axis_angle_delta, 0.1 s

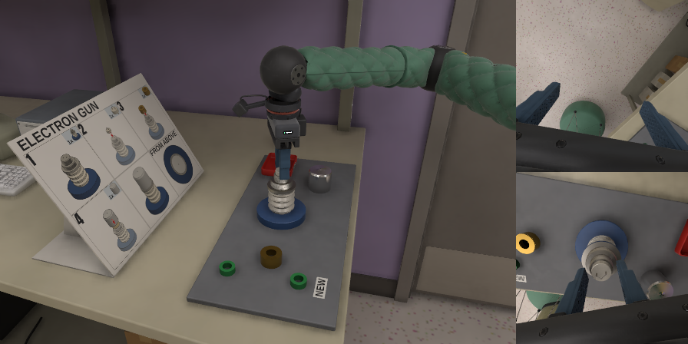R 525 -552 133, 0 0 -100, 2 -100 0, 40. L 903 -25 314, 0 0 -100, 0 -100 0, 110. Camera 647 201 557, -8 -87 -49, -99 10 -2

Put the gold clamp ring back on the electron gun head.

right position: 0.1 0.2 1.5; rotation: -0.10 -0.03 0.99 4.0
left position: 0.0 0.0 0.0; rotation: -0.81 -0.59 0.01 0.1
